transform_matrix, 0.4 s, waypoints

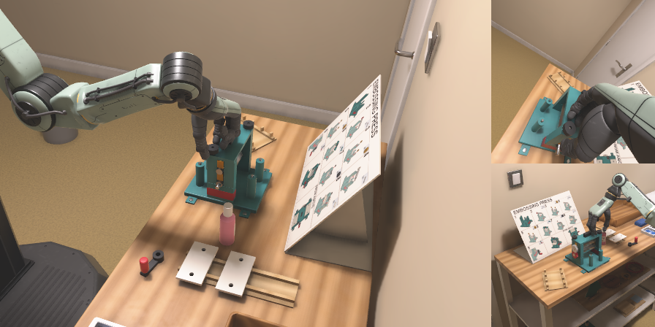R 634 123 169, 1 0 -100, 23 97 0, 37, tips 20 27 149, 31 86 150, 7 80 148, -13 49 79. Camera 938 -666 774, -22 76 -61, 95 31 5
matrix: -0.972 0.235 0.009 0.634 0.235 0.972 -0.002 0.123 -0.009 0.000 -1.000 0.169; gripper: 0.037; thumb: 0.020 0.027 0.149; index: 0.031 0.086 0.150; middle: 0.007 0.080 0.148; ring: -0.013 0.049 0.079

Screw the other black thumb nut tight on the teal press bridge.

matrix: -0.999 -0.054 0.000 0.633 -0.054 0.999 0.000 0.126 0.000 0.000 -1.000 0.168; gripper: 0.041; index: 0.030 0.086 0.150; middle: 0.009 0.089 0.151
